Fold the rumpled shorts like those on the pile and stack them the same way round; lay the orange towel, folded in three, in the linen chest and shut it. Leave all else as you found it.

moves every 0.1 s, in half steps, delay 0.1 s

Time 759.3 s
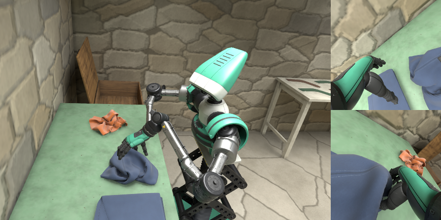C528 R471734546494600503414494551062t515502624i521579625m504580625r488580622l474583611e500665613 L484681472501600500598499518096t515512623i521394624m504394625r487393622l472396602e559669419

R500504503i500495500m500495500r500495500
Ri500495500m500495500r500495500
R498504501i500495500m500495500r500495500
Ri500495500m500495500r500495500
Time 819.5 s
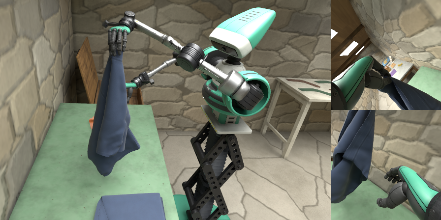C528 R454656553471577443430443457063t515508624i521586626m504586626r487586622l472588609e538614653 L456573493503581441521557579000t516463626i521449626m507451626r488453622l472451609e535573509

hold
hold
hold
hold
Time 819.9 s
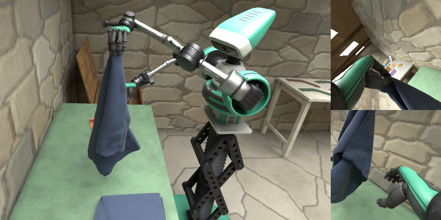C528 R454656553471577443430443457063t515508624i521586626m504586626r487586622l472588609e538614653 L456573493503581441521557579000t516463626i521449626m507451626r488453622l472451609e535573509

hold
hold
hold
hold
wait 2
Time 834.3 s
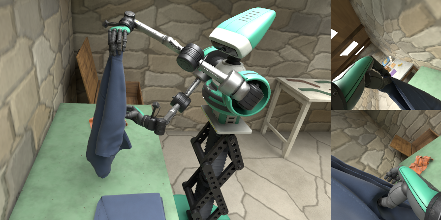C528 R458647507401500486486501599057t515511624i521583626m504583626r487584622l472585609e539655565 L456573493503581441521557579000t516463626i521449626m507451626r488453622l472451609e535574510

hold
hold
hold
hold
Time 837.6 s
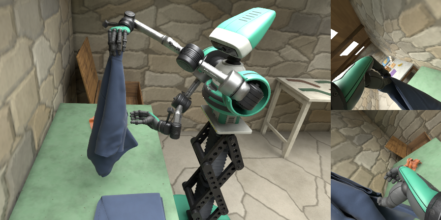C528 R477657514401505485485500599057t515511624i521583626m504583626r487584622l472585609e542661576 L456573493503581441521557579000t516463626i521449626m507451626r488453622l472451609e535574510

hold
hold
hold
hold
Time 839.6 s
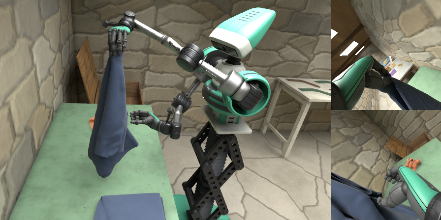C528 R477657514401505485485500599057t515511624i521583626m504583626r487584622l472585609e542661576 L456573493503581441521557579000t516463626i521449626m507451626r488453622l472451609e535574510

hold
hold
hold
hold
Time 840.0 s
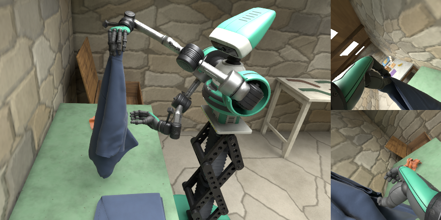C528 R477657514401505485485500599057t515511624i521583626m504583626r487584622l472585609e542661576 L456573493503581441521557579000t516463626i521449626m507451626r488453622l472451609e535574510

hold
hold
hold
hold
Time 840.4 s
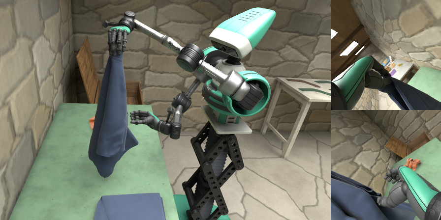C528 R477657514401505485485500599057t515511624i521583626m504583626r487584622l472585609e542661576 L456573493503581441521557579000t516463626i521449626m507451626r488453622l472451609e535574510

hold
hold
hold
hold
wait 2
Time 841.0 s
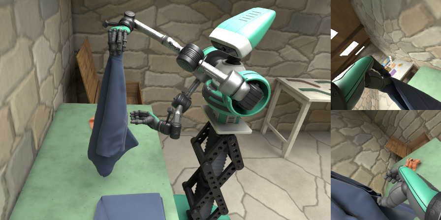C528 R477657514401505485485500599057t515511624i521583626m504583626r487584622l472585609e542661576 L456573493503581441521557579000t516463626i521449626m507451626r488453622l472451609e535574510

hold
hold
hold
hold
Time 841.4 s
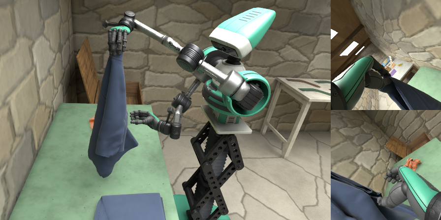C528 R477657514401505485485500599057t515511624i521583626m504583626r487584622l472585609e542661576 L456573493503581441521557579000t516463626i521449626m507451626r488453622l472451609e535574510

hold
hold
hold
hold
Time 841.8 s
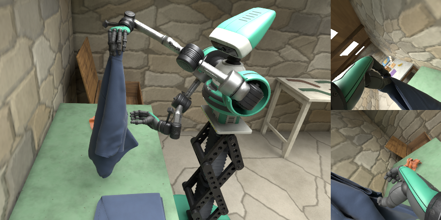C528 R477657514401505485485500599057t515511624i521583626m504583626r487584622l472585609e542661576 L456573493503581441521557579000t516463626i521449626m507451626r488453622l472451609e535574510

hold
R500494500
R502488499e487492502
R502480499e480488502
R502476499e482488503 Le500496497
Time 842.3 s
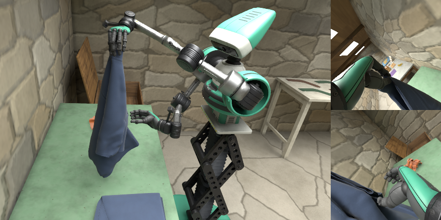C528 R477655513401505485485500599057t515511624i521583626m504583626r487584622l472585609e539660576 L456573493503581441521557579000t516463626i521449626m507451626r488453622l472451609e535574510

R499474498500498500500
R499472498
R500472500
R499474498499500498500
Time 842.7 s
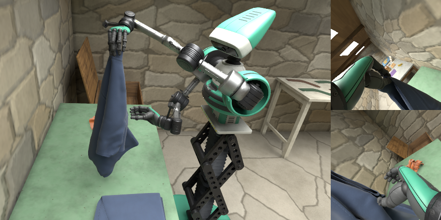C528 R477649513401505484484500599057t515511624i521583626m504583626r487584622l472585609e537658576 L456573493503581441521557579000t516463626i521449626m507451626r488453622l472451609e535573510

R492480499
R487484499
R481490501e484488501
R477494502e481486504
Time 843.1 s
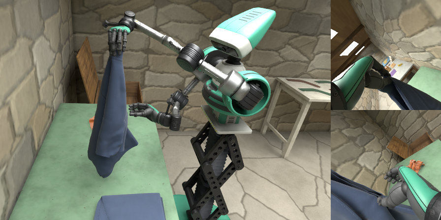C528 R475646513401506484484500599057t515511624i521583626m504583626r487584622l472585609e536657576 L456573493503581441521557579000t516463626i521449626m507451626r488453622l472451609e535574510

R475498503
R475498503
R475500503
R477500502
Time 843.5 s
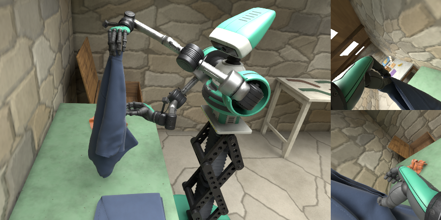C528 R469646513401505484484500599057t515511624i521583626m504583626r487584622l472585609e533655576 L456573493503581441521557579000t516463626i521449626m507451626r488453622l472451609e535574510

R476498504
R476498504
R481500501
R488500501
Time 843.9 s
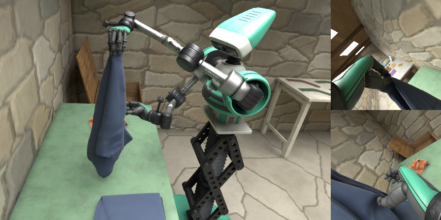C528 R463646514401505484484500599057t515511624i521583626m504583626r487584622l472585609e532654576 L456573493503581441521557579000t516463626i521449626m507451626r488453622l472451609e535574510

R494498502
R498498501
hold
hold
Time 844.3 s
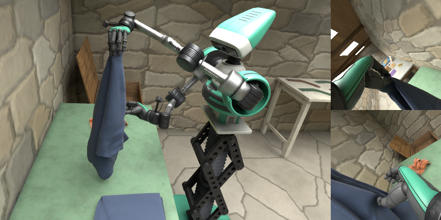C528 R462646514401505484484500599057t515511624i521583626m504583626r487584622l472585609e532654576 L456573493503581441521557579000t516463626i521449626m507451626r488453622l472451609e535574510

hold
hold
hold
hold
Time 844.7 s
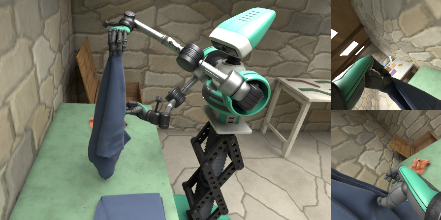C528 R462646514401505484484500599057t515511624i521583626m504583626r487584622l472585609e532654576 L456573493503581441521557579000t516463626i521449626m507451626r488453622l472451609e535574510

hold
hold
hold
hold
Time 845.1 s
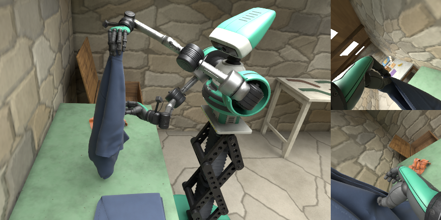C528 R462646514401505484484500599057t515511624i521583626m504583626r487584622l472585609e532654576 L456573493503581441521557579000t516463626i521449626m507451626r488453622l472451609e535574510

hold
hold
hold
hold
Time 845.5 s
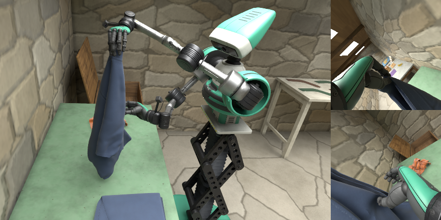C528 R462646514401505484484500599057t515511624i521583626m504583626r487584622l472585609e532654576 L456573493503581441521557579000t516463626i521449626m507451626r488453622l472451609e535574510

hold
hold
hold
hold
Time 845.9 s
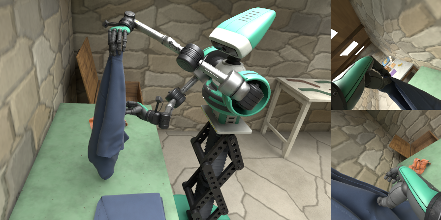C528 R462646514401505484484500599057t515511624i521583626m504583626r487584622l472585609e532654576 L456573493503581441521557579000t516463626i521449626m507451626r488453622l472451609e535574510

hold
hold
hold
hold
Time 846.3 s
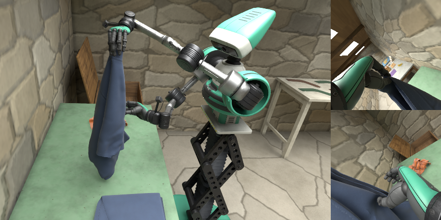C528 R462646514401505484484500599057t515511624i521583626m504583626r487584622l472585609e532654576 L456573493503581441521557579000t516463626i521449626m507451626r488453622l472451609e535574510

hold
hold
hold
hold
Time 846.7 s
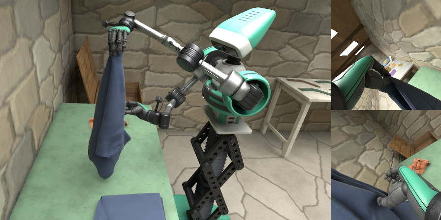C528 R462646514401505484484500599057t515511624i521583626m504583626r487584622l472585609e532654576 L456573493503581441521557579000t516463626i521449626m507451626r488453622l472451609e535574510

hold
hold
hold
hold
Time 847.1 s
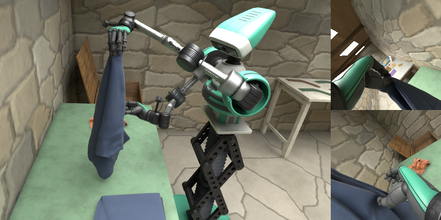C528 R462646514401505484484500599057t515511624i521583626m504583626r487584622l472585609e532654576 L456573493503581441521557579000t516463626i521449626m507451626r488453622l472451609e535574510

hold
hold
hold
hold
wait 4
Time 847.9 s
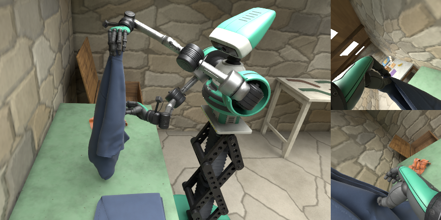C528 R462646514401505484484500599057t515511624i521583626m504583626r487584622l472585609e532654576 L456573493503581441521557579000t516463626i521449626m507451626r488453622l472451609e535574510

hold
hold
hold
hold
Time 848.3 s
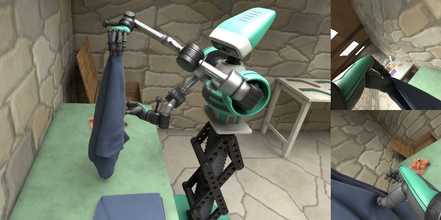C528 R462646514401505484484500599057t515511624i521583626m504583626r487584622l472585609e532654576 L456573493503581441521557579000t516463626i521449626m507451626r488453622l472451609e535574510

hold
hold
hold
R499500498t500503500i500497500m500497500r500497500l500497500e491492501
R498500497t500505500i500495500m500495500r500495500l500495500e487488502
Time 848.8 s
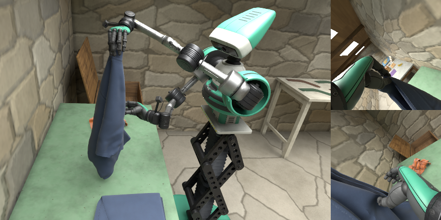C528 R462646514401505484484500599057t515511624i521583626m504583626r487584622l472585609e532654576 L456573493503581441521557579000t516463626i521449626m507451626r488453622l472451609e535574510

R495500496m500495500r500495500l500495500e487488499
R495500496t500504500i500495500m500494500r500495500l500495500e490490500
R498498497t500504500i500495500m500494500r500495500l500495500
R498498497t500504500i500495500m500494500r500495500l500495500
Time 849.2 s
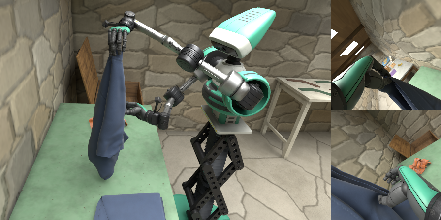C528 R461646513401505484484500599046t515516624i521577626m504576626r487578622l472579609e529651576 L456573493503581441521557579000t516463626i521449626m507451626r488453622l472451609e535574510

R498500497t500504500i500494500m500494500r500494500l500495500
R498500497t500504500i500494500m500494500r500494500l500495500
R495498496t500504500i500494500m500494500r500494500l500495500
R495498496t500505500i500494500m500494500r500494500l500495500
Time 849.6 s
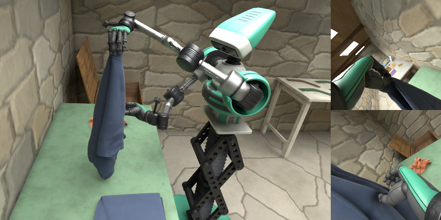C528 R460646513401505484484500599034t515521624i521570626m504569626r487570622l472572609e529651575 L456573493503581441521557579000t516463626i521449626m507451626r488453622l472451609e535574510

Rt500505500i500494500m500494500r500494500l500495500
Rt500505500i500494500m500494500r500494500l500495500
Rt500505500i500494500m500494500r500494500l500495500
Rt500505500i500494500m500494500r500494500l500495500
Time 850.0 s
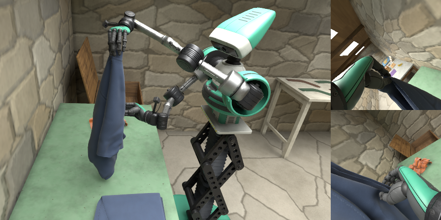C528 R460646512401505484484500599021t515526625i521563626m504561626r487563622l472566609e529651574 L456573493503581441521557579000t516463626i521449626m507451626r488453622l472451609e535574510

Rt500505500i500494500m500494500r500494500l500495500
Rt500505500i500494500m500494500r500494500l501495500
Rt500505500i500494500m500494500r500494500l501495500
Rt500506500i500493500m500494500r500494500l500495500
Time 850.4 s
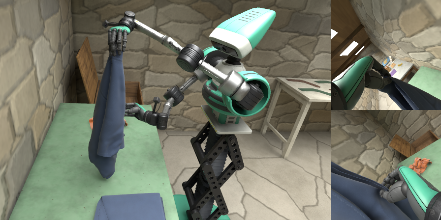C528 R460646512401505484484500599008t515532625i521556626m504554626r487556622l472560609e529651574 L456573493503581441521557579000t516463626i521449626m507451626r488453622l472451609e535574510

Rt499506500i500493499m500494499r500494499l500495500
Rt499506499i500494498m500495499r500494499l500495500
Rt500507499l500495500
Rt500505499i499497499m500498499l500494500
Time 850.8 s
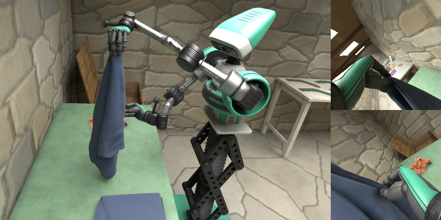C528 R460646512401505484484500599000t515535625i522550626m504549626r487548621l472554609e529651574 L456573493503581441521557579000t516463626i521449626m507451626r488453622l472451609e535574510

Rt502518494i498491497m500495497
Rt504532485i497482492m501491494
Rt506541478i497477489m501488493
hold
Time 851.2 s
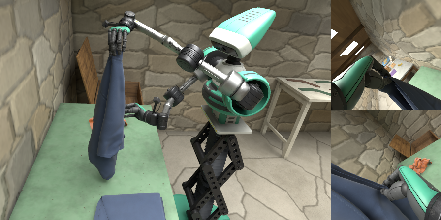C528 R460646512401505484484500599000t516537625i522550626m505549626r487547621l472548609e529651574 L456573493503581441521557579000t516463626i521449626m507451626r488453622l472451609e535574510

Rt505540478
hold
hold
hold
hold
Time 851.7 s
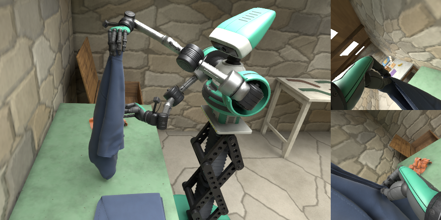C528 R460646512401505484484500599000t515537625i522550626m504548625r487547621l472548609e529651574 L456573493503581441521557579000t516463626i521449626m507451626r488453622l472451609e535574510

hold
hold
hold
hold
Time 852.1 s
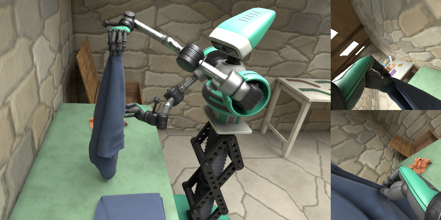C528 R460646512401505484484500599000t515537625i522550626m504548625r487547621l472548609e529651574 L456573493503581441521557579000t516463626i521449626m507451626r488453622l472451609e535574510

hold
hold
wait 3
R502498506506496498500 L501494502501504502500e507464468
R500494514512492496500e500508527 L504498495501508502500e514432439
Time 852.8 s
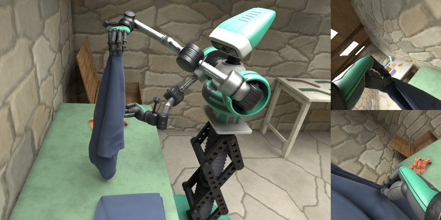C528 R460646512401506484484500599000t515537625i522550626m504548625r487547621l472548609e529651574 L456573493502581441522557579000t516463626i521449626m507451626r488453622l472451609e535574510

R501492522517490493500e503516539 L512502486503512500500e519426423
R502490528521488492500e506520547 L516504484504516499500e518444421
R501484529523486491500e507518551 L515502487506518498500e517460422
R502482530523484491500 L515502490504520499500e514472426
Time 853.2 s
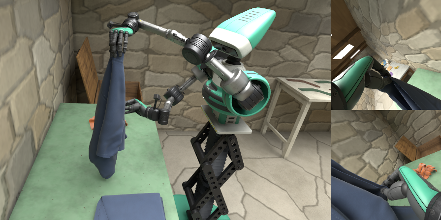C528 R460644517404514477475487596000t515538625i522550626m504548625r487547621l472548609e529653582 L457574490496582442529556577000t516463626i521449626m507451626r488453622l472451609e539560495

R500484532521486492500 L515504490504520499500e518472436
R502484530521486492500e500504552 L516506489504518499500e523474445
R502480530524486493500e509508548 L516504489504518499500
R503482532524486493500 L518506487504518499500
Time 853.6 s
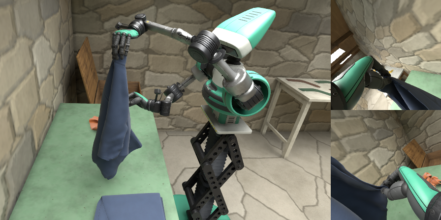C528 R460641523408525469463474589000t515538625i522550626m504548625r487547621l472548609e529655594 L460575488488583446541554574000t516463626i521449626m507451626r488453622l472451609e543554481

R505480531523486491500 L519508485504518499500
R503476532521486492500 L519510485504518499500
R503476532521486492500 L520512486504518499500
R506476533523484491500 L522514487504518499500
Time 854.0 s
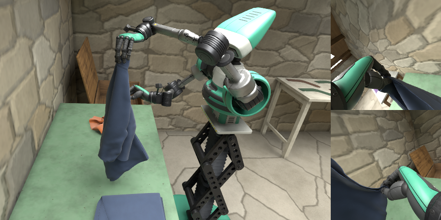C528 R461637530414536465452462579000t515538624i522550626m504548625r487547621l472548609e529654605 L464578485481585451551551569000t516463626i521448626m507451626r488453622l472451609e548551469

R506474533523484491500 L524514486504518499500
R507472531523486491500 L525514487504518499500
R508470529523486491500 L524516488504518499500
R510470528523486491500 L522518490504518499500
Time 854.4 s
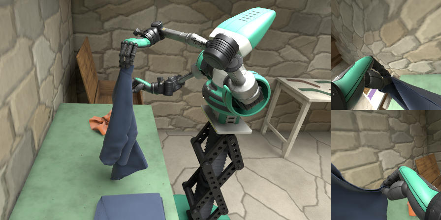C528 R463631537422550463439452563000t515538624i522550626m504548625r487547621l472548609e528648618 L469582482474587457561549562000t516463626i521448626m507451626r488453622l472451609e554552454

R508470526523486491500e493466542 L523518491504518499500e531504457
R508470526523486491500 L524518493503518498500
R508468526523484491500 L523520494503518498500
R510468525523484491500 L524522496504520499500
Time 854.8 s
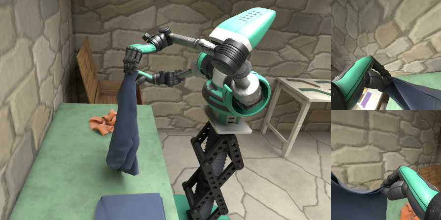C528 R465626542429560465431447549000t515538624i522550626m504548625r487547621l472548609e527642625 L473586480470588463569547555000t516463625i521448626m507451626r488453622l472451609e559552447

R510466522523486491500 L525522494504520499500
R512466521523486491500 L525522494504518499500
R514466520523486491500 L525522494504518499500
R514466520523484491500 L526522499504518499500
